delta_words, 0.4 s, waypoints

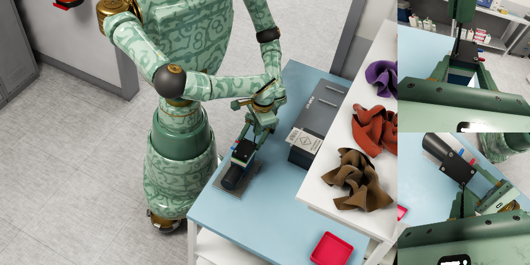R 204 1108 919, 0 100 1, -34 -1 94, 3. L 188 1194 935, -49 26 -83, -86 0 51, 56. Base. Camera 1296, 1 77 63, 100 -1 0

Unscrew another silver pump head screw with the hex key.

R left 2 away 2 ccw 52 tipright 1 close 3 L right 1 away 1 tipaway 0 close 10 B500500500
